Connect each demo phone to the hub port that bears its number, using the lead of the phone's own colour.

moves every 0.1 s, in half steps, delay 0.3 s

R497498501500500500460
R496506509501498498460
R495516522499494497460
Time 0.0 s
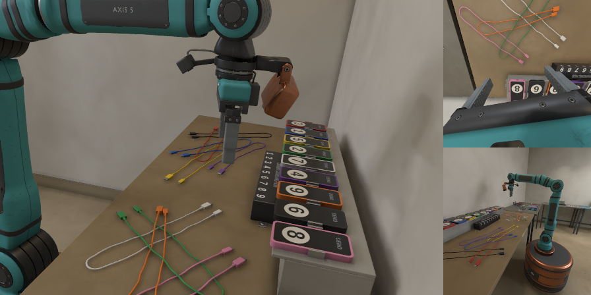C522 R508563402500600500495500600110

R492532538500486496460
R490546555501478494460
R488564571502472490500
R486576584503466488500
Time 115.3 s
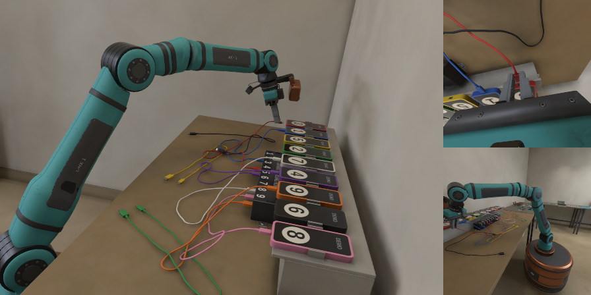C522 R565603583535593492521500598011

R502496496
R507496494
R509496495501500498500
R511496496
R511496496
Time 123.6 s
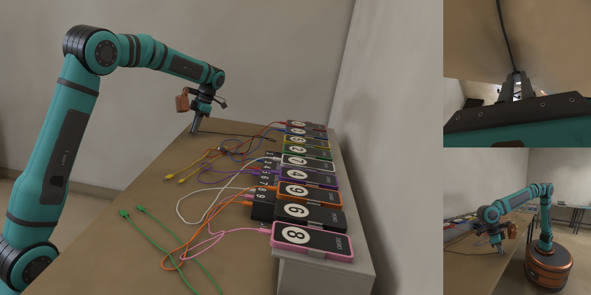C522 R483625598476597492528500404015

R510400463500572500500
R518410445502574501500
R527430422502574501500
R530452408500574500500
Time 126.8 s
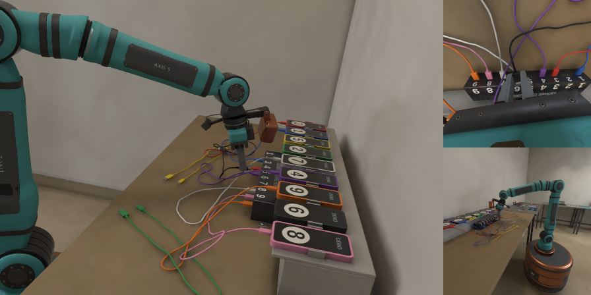C522 R527612485526597500503499600015

R508522497
hold
hold
hold
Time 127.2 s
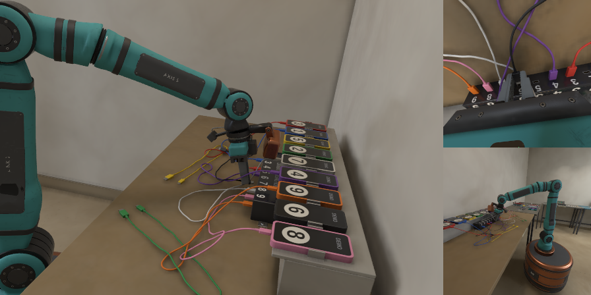C522 R530621484526597495520500598015

hold
hold
hold
hold
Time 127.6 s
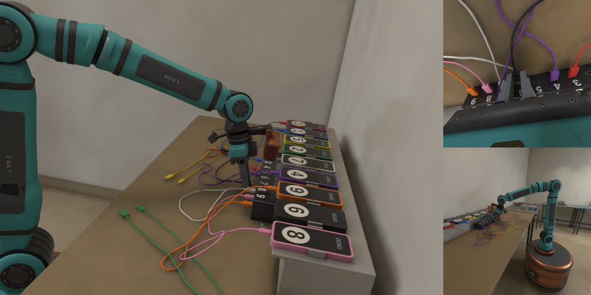C522 R530622484526596495521500598015

R501498498
R505498498
R510498498
R510498498
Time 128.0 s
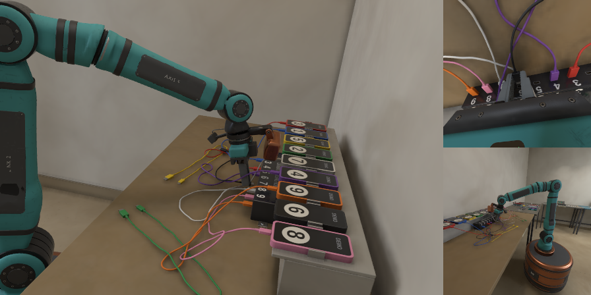C522 R530622484526596495521500598015

R508498497
R508498497
R508498497
R508498497
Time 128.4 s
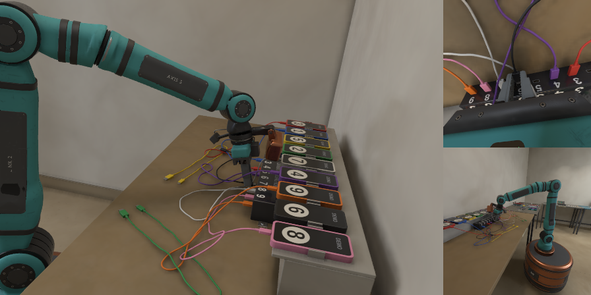C522 R532622484526596495521500598015

R498496499
hold
hold
hold
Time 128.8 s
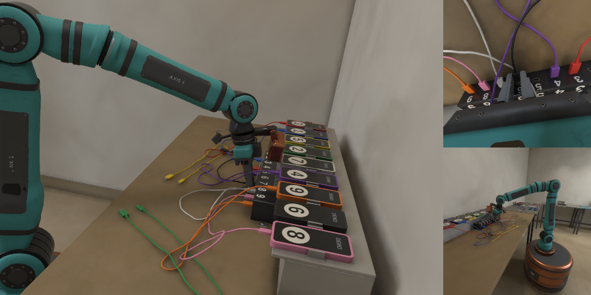C522 R533622484525597495521500598015

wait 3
R503498497499502497500
R506498496
R511496496
R513496495
R515496496
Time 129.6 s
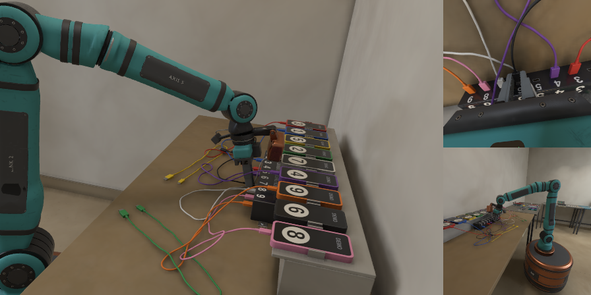C522 R533622484526596495521500598015

R518496495
hold
hold
hold
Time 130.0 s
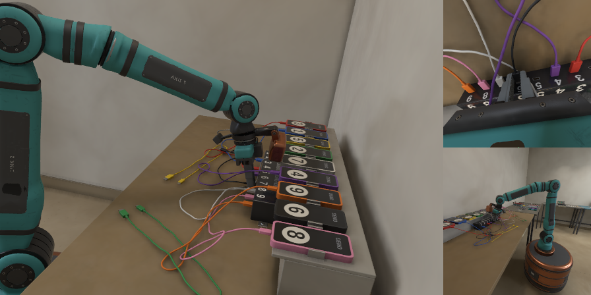C522 R534622484525597494521500598015

R503496497
R498496499500500496510
hold
hold
hold
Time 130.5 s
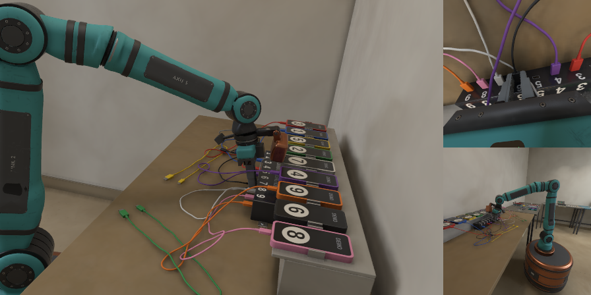C522 R535622483525597494521500598015

hold
hold
R498494499
R496480500
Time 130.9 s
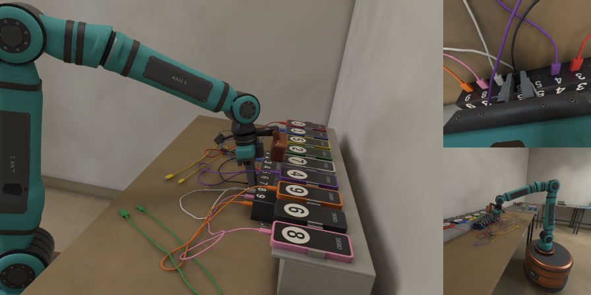C522 R535622483526596494521500598024

R493462501500504500500
R488438501500520500500
R481420503500536500505
R464412508500554500500
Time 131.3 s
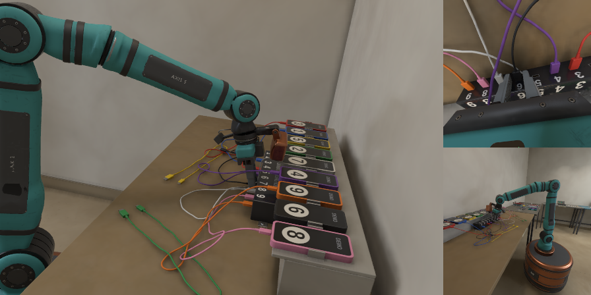C522 R535621483527596494521500598025

R446410513500566500500
R420424521500574500500
R403442524499576502500
R391466527499576502500
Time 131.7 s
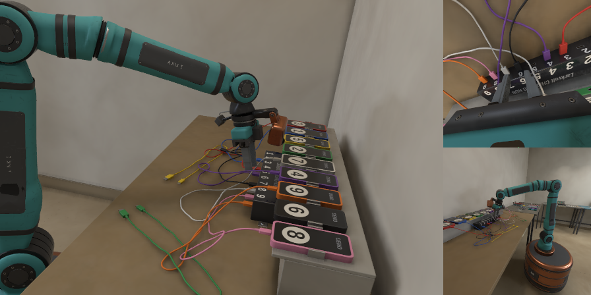C522 R531608484525596489543500590030

R386482529499576502500
R383494530499576502500
R381498530500576500500
R382500532502576501500
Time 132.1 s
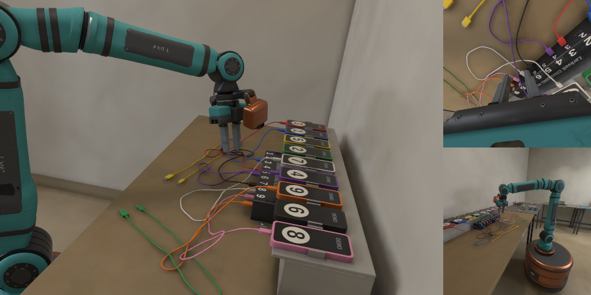C522 R515598488517596479578500562030

R380502531502576501500
R383508530501576503500
R388518528501574503500
R409538522501570503500
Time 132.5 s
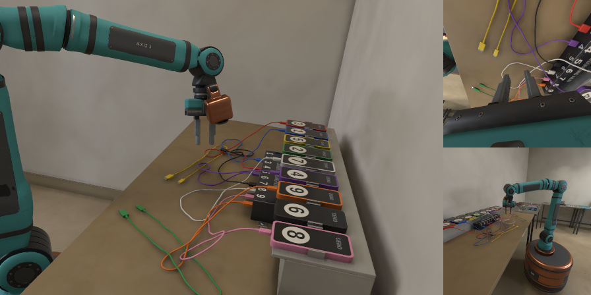C522 R495598494507596474598499521030

R435558517501564503500
R463568509501556503500
R483568503501546503500
R493554501501534503500
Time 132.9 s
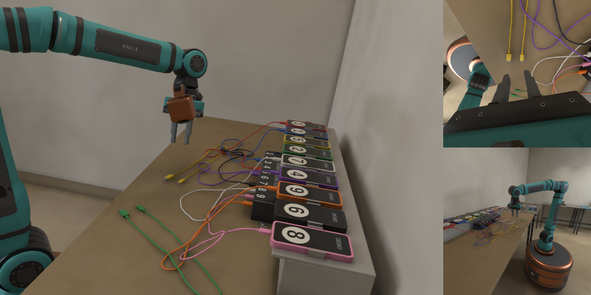C522 R477602498495596474597499477030

R496540498500522500500
R498524499
hold
hold
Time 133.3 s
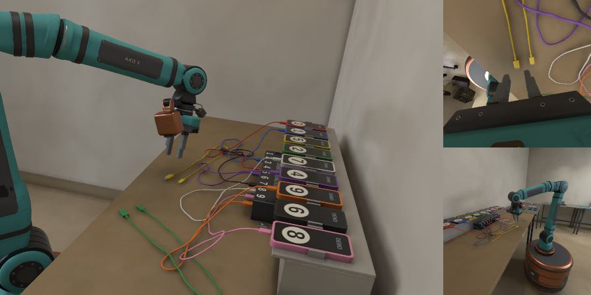C522 R474613499487596476588500452030

hold
R497514497502500501500
R494532493502502501500
R492552488
R491558485501502498500
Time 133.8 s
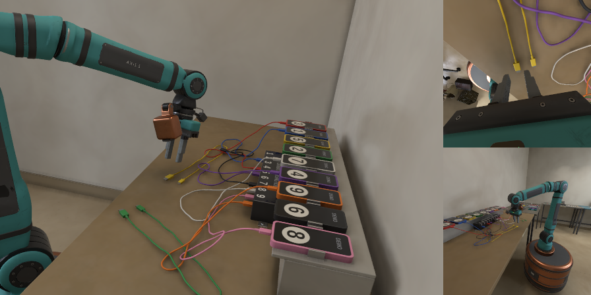C522 R474615499487596477586500450030

R491552487501502498500
R492540490
R494522493
hold
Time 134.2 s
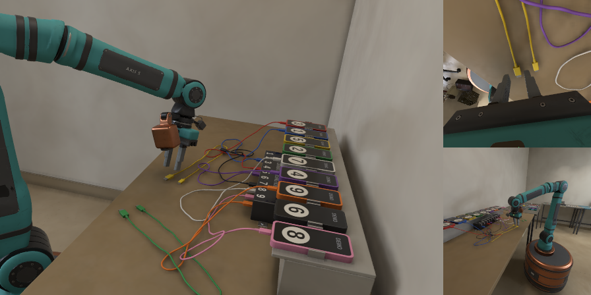C522 R473623498486596478586500449030

hold
R498498499500500500470
hold
hold
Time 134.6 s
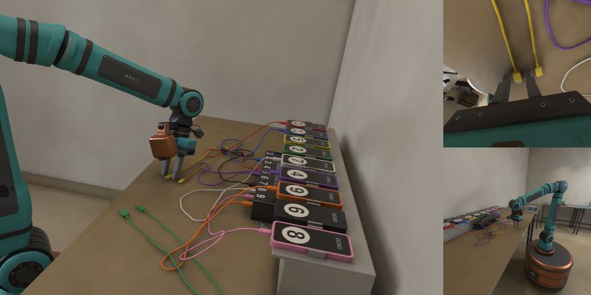C522 R472629496486597478586500448030

hold
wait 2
R500480500500498500500
R500460500500494500500
R500432500500480500500
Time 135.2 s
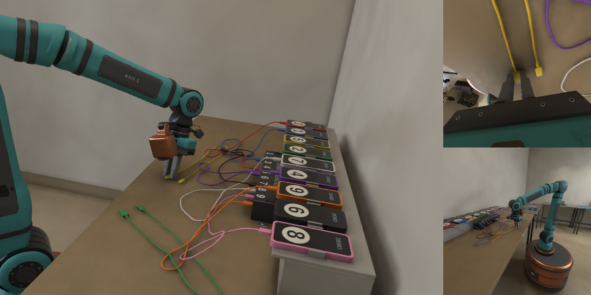C522 R472629496486597478586500448015

R501412498500464500500
R510394498500446500500
R526386496500432500500
R554394496498426499500
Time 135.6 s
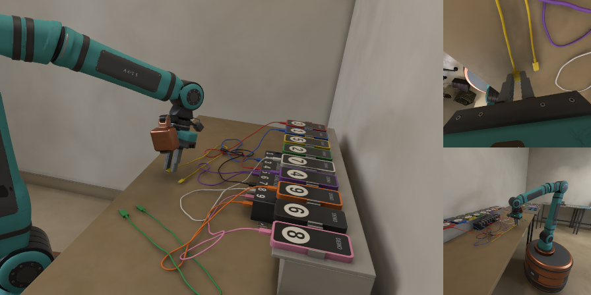C522 R473621496488597477589500454015

R581412495498422499500
R607442496498422499500
R621466495498422499500
R629486492499422497500
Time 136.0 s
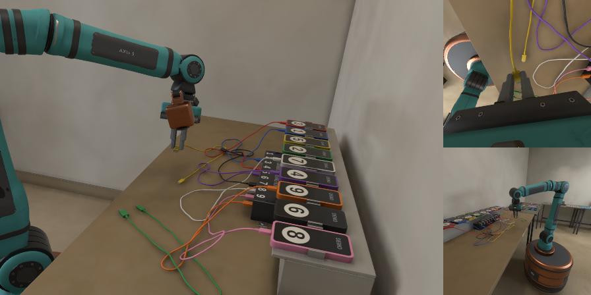C522 R479603496498597474600500492015

R632496494499422497500
R633502492499422497500
R630510493499422497500
R621530494501422498500
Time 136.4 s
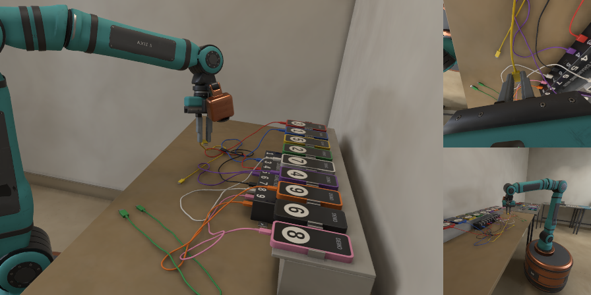C522 R499597496509596475592501539015

R606552493502424496500
R573578494502428496500
R542592495500434496500
R525588494499444497500
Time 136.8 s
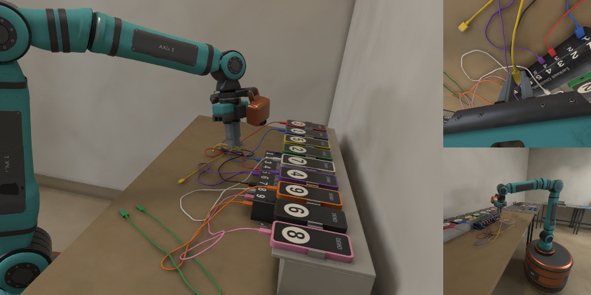C522 R521600495520596482565501576015

R520578494501454498500
R520560494503470499500
R516542494501482498500
R508522497500492500500
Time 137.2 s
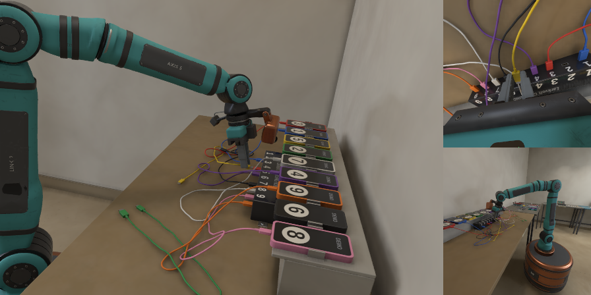C522 R530615494526596490531501595015

R503508499
hold
hold
hold
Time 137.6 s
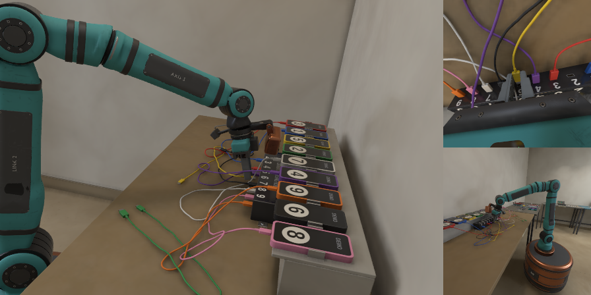C522 R533622494527596494521500598015

R501498498
R504498495
R509498495502500501500
R511498494
R513498495
R513498495
